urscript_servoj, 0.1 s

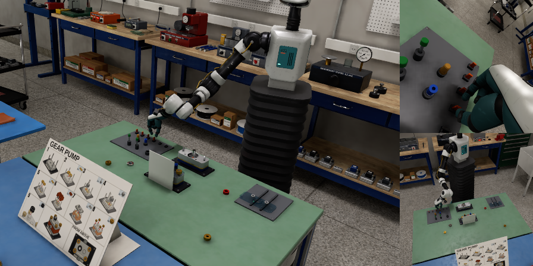R joints 6 36 77 0 -96 105, 334 -586 52, 0 0 -100, -39 -92 0, 7, tips 15 32 124, 15 62 125, 7 44 74, -10 40 66, -22 39 60. Torso joints 451. Base. Camera 1999 7 905, -89 -19 -43, -25 96 9
servoj([0.1078, 0.6242, 1.3510, -0.0026, -1.6735, 1.8379])
rq_move(238)
set_thumb([0.015, 0.032, 0.124])
set_index([0.015, 0.062, 0.125])
set_middle([0.007, 0.044, 0.074])
set_ring([-0.010, 0.040, 0.066])
set_little([-0.022, 0.039, 0.060])
set_torso([0.451])
set_base([0.000, 0.000, 0.0000])

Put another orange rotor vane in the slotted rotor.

servoj([0.1029, 0.6233, 1.3515, -0.0030, -1.6653, 1.8336])
rq_move(236)
set_thumb([0.014, 0.031, 0.125])
set_index([0.015, 0.062, 0.126])
set_little([-0.021, 0.039, 0.060])
set_base([0.000, 0.000, -0.0003])
